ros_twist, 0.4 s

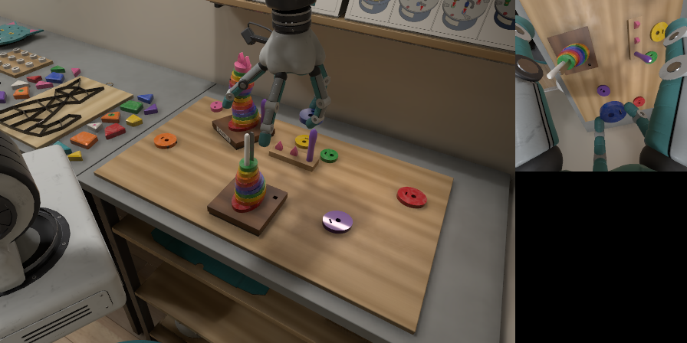R 532 19 233, 8 -6 -100, 74 -67 10, 124, tips 0 -118 127, 112 -36 129, 30 37 148, -28 33 146, -112 -36 129. Base. Camera 157 -409 570, 44 62 -65, 83 -56 3

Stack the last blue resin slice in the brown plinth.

twist: {linear: {x: -0.178, y: 0.084, z: 0.043}, angular: {x: -0.02, y: -0.01, z: -0.40}}
gripper: {position: 0.109}
thumb: {thumb_x: 0.000, thumb_y: 0.000, thumb_z: 0.000}
index: {index_x: 0.000, index_y: 0.000, index_z: 0.000}
middle: {middle_x: 0.000, middle_y: 0.000, middle_z: 0.000}
ring: {ring_x: 0.000, ring_y: 0.000, ring_z: 0.000}
little: {little_x: 0.000, little_y: 0.000, little_z: 0.000}
cmd_vel: {linear: {x: 0.000, y: 0.000}, angular: {z: 0.000}}
